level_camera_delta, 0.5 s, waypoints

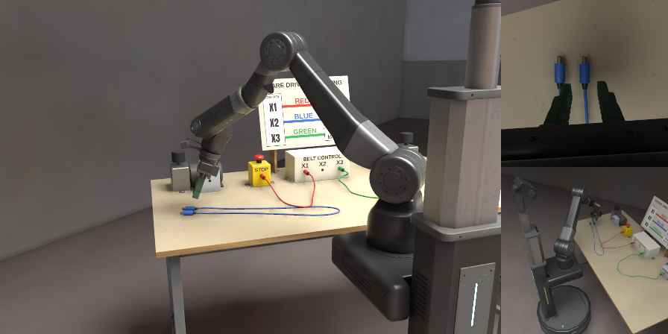R -194 446 1364, -36 93 -4, -9 0 100, 31. Base. Camera 509, -1 26 97, 100 3 0

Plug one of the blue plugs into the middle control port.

R481548498500509500500 B500500500
